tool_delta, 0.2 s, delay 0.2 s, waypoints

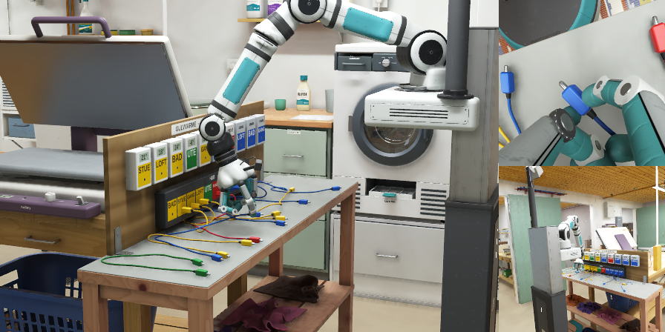R 6 505 2080, 42 91 -5, -90 42 8, 39, tips 0 28 100, 13 -4 144, 16 22 108, -16 22 108, -11 1 142. Base. Camera 562, 0 18 98, 100 0 0

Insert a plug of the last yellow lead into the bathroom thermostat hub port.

R479506544500492487499i483502491m500500500r500500499l515501490 B500501500
